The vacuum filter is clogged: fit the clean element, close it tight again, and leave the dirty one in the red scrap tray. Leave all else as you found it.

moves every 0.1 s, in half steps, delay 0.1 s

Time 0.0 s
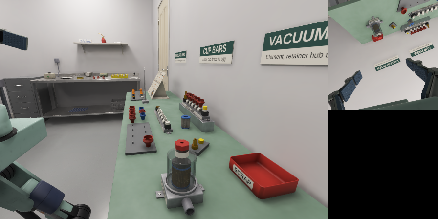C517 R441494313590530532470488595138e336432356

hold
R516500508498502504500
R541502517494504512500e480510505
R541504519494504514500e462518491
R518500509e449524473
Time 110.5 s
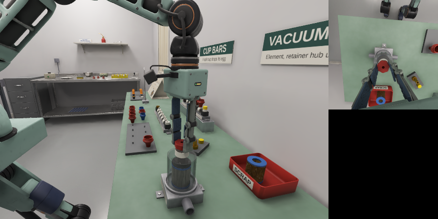C517 R512549344500600501456499590037e433449366

R500500502500584500500
R500500502500540500500
hold
hold
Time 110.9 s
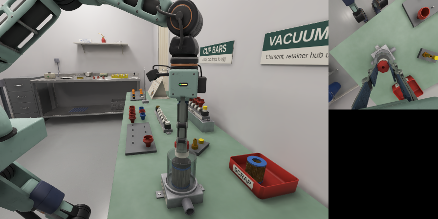C517 R512549344500600500513500599037e433451371

R500500500500500500512
hold
hold
hold
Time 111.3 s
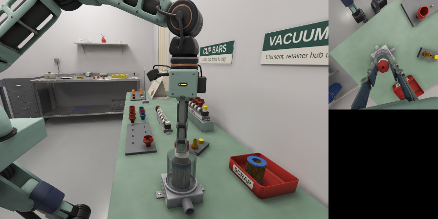C517 R512549344500600500514500599048e433451371

R500500500500492500500
R500500500500454500500
R500500500498414500500
R500498498498396500500
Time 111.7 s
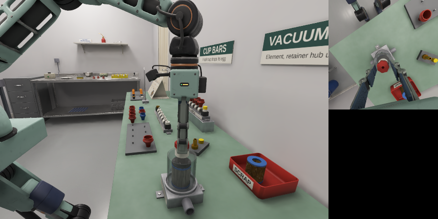C517 R512549344500600500499500600050e433450370

R500500500500394500500
R500500500500394500500
R498500500500392502500
R500500500500392502500
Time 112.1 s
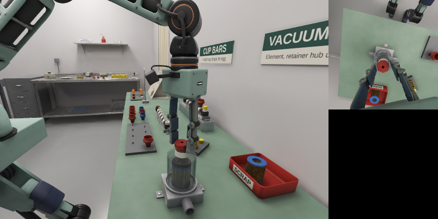C517 R512549344500600500428500570050e432448364

R502500498500392500500
R500500500500392500500
R498500500500392500500
R500500500500392500500
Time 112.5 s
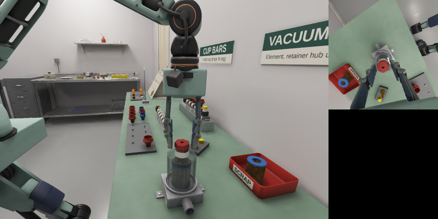C517 R512549344500600500400500496050e432447358

R500500500500392500500
R500500500500392500500
R500500500500394500500
R500500500500392502500
